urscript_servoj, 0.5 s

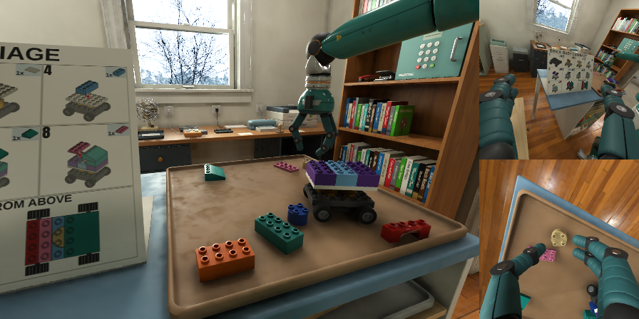R joints 67 92 -70 71 -76 78 -8, 434 -597 945, 2 1 -100, -100 -3 -2, 41, tips 0 -29 145, 12 28 146, -12 29 146. L joints 18 63 42 88 -59 88 -121, 421 455 1199, 58 -79 -19, -76 -61 22, 126, tips 0 75 145, 12 -74 147, -12 -74 147. Torso joints 481. Base. Head -45 17. Camera 174 -66 1082, 67 -68 -29, -71 -70 0
servoj([1.1723, 1.6051, -1.2195, 1.2339, -1.3305, 1.3691, -0.1408]) # right
rq_move(172) # right
set_thumb([0.000, -0.029, 0.145]) # right
set_index([0.012, 0.028, 0.146]) # right
set_middle([-0.012, 0.029, 0.146]) # right
servoj([0.3227, 1.0928, 0.7414, 1.5394, -1.0275, 1.5376, -2.1192]) # left
rq_move(0) # left
set_thumb([0.000, 0.075, 0.145]) # left
set_index([0.012, -0.074, 0.147]) # left
set_middle([-0.012, -0.074, 0.147]) # left
set_torso([0.481])
set_base([0.000, 0.000, 0.0000])
set_head([-0.7909, 0.2967])

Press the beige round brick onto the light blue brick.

servoj([1.1302, 1.5747, -1.2291, 1.2246, -1.3362, 1.3132, -0.1394]) # right
set_thumb([0.000, -0.030, 0.145]) # right
servoj([0.3220, 1.0918, 0.7407, 1.5389, -1.0280, 1.5380, -2.1199]) # left
set_base([0.000, 0.000, 0.0002])
